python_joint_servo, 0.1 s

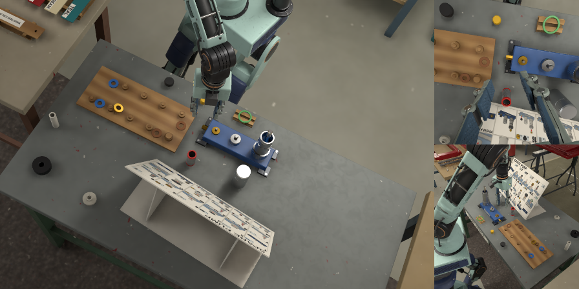R joints 27 34 73 120 -40 57 29, 365 210 170, 0 0 -100, -63 78 0, 49. Torso joints 353. Base. Camera 978 559 1495, -38 -18 -91, -64 75 12
arm.servo_j([0.466, 0.591, 1.279, 2.092, -0.698, 0.989, 0.513])
arm.gripper.move(0.049)
torso.move(0.353)
base.move(0.000, 0.000, 0.000)

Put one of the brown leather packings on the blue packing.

arm.servo_j([0.505, 0.643, 1.202, 2.141, -0.791, 0.923, 0.500])
arm.gripper.move(0.046)
